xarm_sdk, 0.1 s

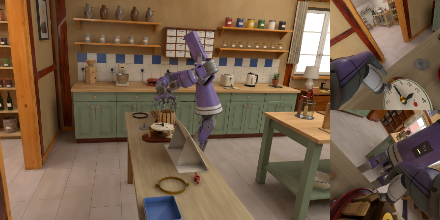R 253 47 166, -17 25 -95, -91 -41 5, 15, tips 15 26 124, 15 69 126, 6 43 74, -10 40 66. L 319 424 258, 4 -15 -99, -100 -9 -3, 15, tips 15 -25 124, 15 -68 125, 6 -43 74, -10 -40 66. Base. Camera 50 2291 779, 11 -95 -27, -99 -13 5
right.set_servo_cartesian([252.7, 46.6, 166.4, 176.9, 17.4, -66.4])
right.set_gripper_position(134)
right.move_thumb(15.4, 25.9, 124.1)
right.move_index(15.5, 68.7, 125.6)
right.move_middle(6.4, 43.5, 74.2)
right.move_ring(-10.0, 40.1, 66.2)
left.set_servo_cartesian([319.4, 423.7, 258.2, -178.4, -8.9, -85.2])
left.set_gripper_position(135)
left.move_thumb(14.8, -25.3, 124.0)
left.move_index(15.2, -67.7, 125.0)
left.move_middle(6.1, -43.4, 74.1)
left.move_ring(-9.8, -40.5, 66.0)
base.move(0.0, 0.0, 0.0)

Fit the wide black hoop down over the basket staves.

right.set_servo_cartesian([253.5, 40.8, 167.4, 177.1, 16.7, -74.9])
right.set_gripper_position(130)
right.move_thumb(15.5, 25.7, 124.1)
right.move_index(15.4, 68.5, 125.5)
right.move_middle(6.3, 43.6, 74.3)
right.move_ring(-9.9, 40.1, 66.3)
left.set_servo_cartesian([319.6, 401.7, 218.4, -178.3, -12.0, -80.2])
left.set_gripper_position(136)
left.move_thumb(15.0, -25.4, 124.7)
left.move_index(14.9, -68.1, 125.0)
left.move_middle(5.9, -43.4, 74.2)
left.move_ring(-9.8, -40.6, 65.9)
